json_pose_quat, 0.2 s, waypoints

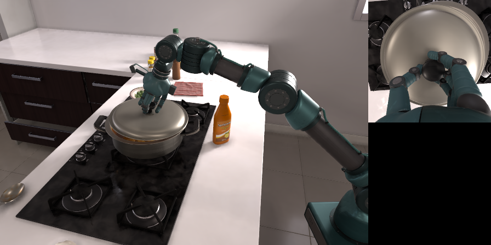R 760 -279 236, 35 -13 -93, -33 -94 1, 30, tips 0 -21 143, 35 4 142, 12 31 146, -12 24 147, -35 13 145. Camera 647 619 745, -2 -84 -54, -100 3 0
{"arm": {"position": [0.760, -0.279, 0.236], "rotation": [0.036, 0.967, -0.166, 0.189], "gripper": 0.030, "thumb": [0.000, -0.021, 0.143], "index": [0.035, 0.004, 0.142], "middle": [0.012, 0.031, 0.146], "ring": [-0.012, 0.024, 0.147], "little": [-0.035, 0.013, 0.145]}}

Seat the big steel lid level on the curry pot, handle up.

{"arm": {"position": [0.765, -0.313, 0.228], "rotation": [0.039, 0.964, -0.183, 0.188], "gripper": 0.016, "thumb": [0.000, 0.004, 0.132], "middle": [0.012, 0.012, 0.142], "ring": [-0.012, 0.003, 0.140], "little": [-0.035, 0.014, 0.145]}}
